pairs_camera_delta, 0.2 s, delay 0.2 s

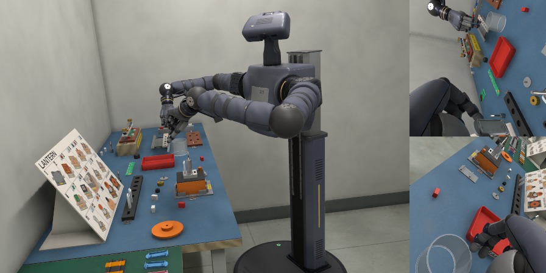R -159 -29 1829, 8 96 26, 9 25 -96, 30, tips 15 24 124, 23 69 125, 6 69 125, -10 40 66, -22 39 60. L -126 5 1311, -53 81 24, 11 35 -93, 7, tips 15 -31 124, 15 -62 125, 7 -45 63, -10 -42 56, -22 -42 51. Base. Camera 555, -9 -96 -26

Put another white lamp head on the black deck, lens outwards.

R: position x=+0 y=+0 z=+0 grip=-1 thumb thumb_x=+0 thumb_y=+0 thumb_z=+0 index index_x=+1 index_y=-1 index_z=-1 middle middle_x=+0 middle_y=+0 middle_z=+0 ring ring_x=+0 ring_y=+0 ring_z=+0 little little_x=+0 little_y=+0 little_z=+0 | L: position x=+92 y=-1 z=+14 rotation rx=+2.7 ry=-1.8 rz=+5.3 grip=-7 thumb thumb_x=+2 thumb_y=-15 thumb_z=-4 index index_x=+3 index_y=+13 index_z=-4 middle middle_x=+0 middle_y=+0 middle_z=+0 ring ring_x=+0 ring_y=+0 ring_z=+0 little little_x=+0 little_y=+0 little_z=+0 | base forward=+0 left=+0 turn_left=+0.0
